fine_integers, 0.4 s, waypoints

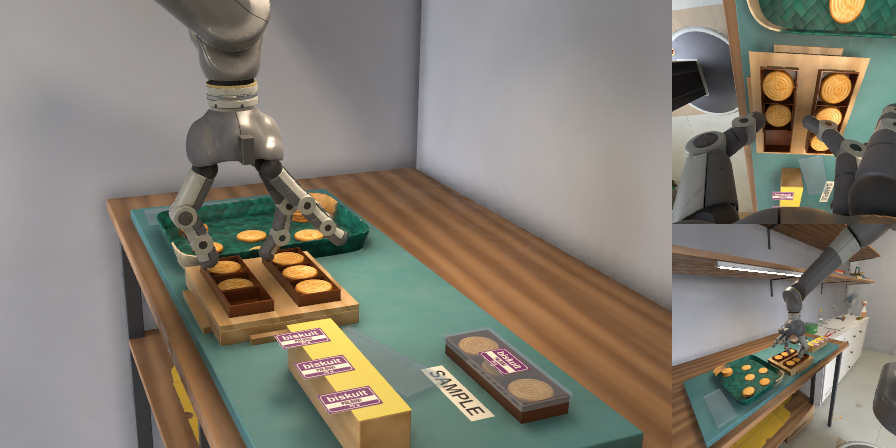R 518 60 94, 0 -1 -100, 100 -5 0, 51, tips 0 -38 176, 30 125 157, 0 36 178, -30 121 160. Base. Camera 225 -897 467, 38 86 -33, 91 -40 0
51815,5989,9420,22700,21610,-37,5102,0,-3830,17585,3034,12458,15714,0,3602,17825,-3034,12095,16033,0,0,0

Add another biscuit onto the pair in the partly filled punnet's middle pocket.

58674,13090,9850,22700,21625,-92,5159,0,-3853,17582,3034,12364,15736,0,3642,17832,-3034,12395,15733,-4,0,0
